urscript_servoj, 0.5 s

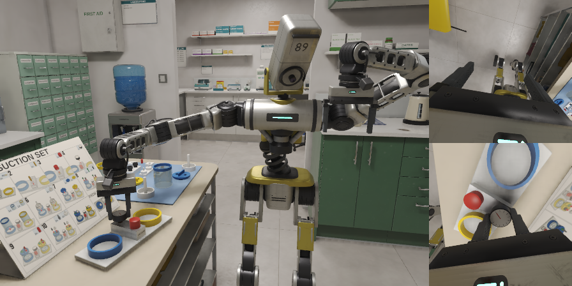R joints 71 56 -62 59 -105 94 -30, 511 -481 74, 0 0 -100, 49 -87 0, 43. L joints 140 44 -108 106 128 -98 59, 360 182 333, 0 0 -100, 0 -100 0, 110. Torso joints 424. Base. Camera 1291 -10 520, -95 -20 -25, -21 98 -1
servoj([1.2337, 0.9794, -1.0864, 1.0274, -1.8344, 1.6429, -0.5159]) # right
rq_move(156) # right
servoj([2.4459, 0.7702, -1.8904, 1.8494, 2.2401, -1.7140, 1.0266]) # left
rq_move(0) # left
set_torso([0.424])
set_base([0.000, 0.000, 0.0000])

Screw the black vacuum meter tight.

servoj([1.2075, 0.9668, -1.0304, 1.0195, -1.8698, 1.6620, 0.5293]) # right
rq_move(179) # right
servoj([2.4455, 0.7691, -1.8905, 1.8487, 2.2401, -1.7138, 1.0268]) # left
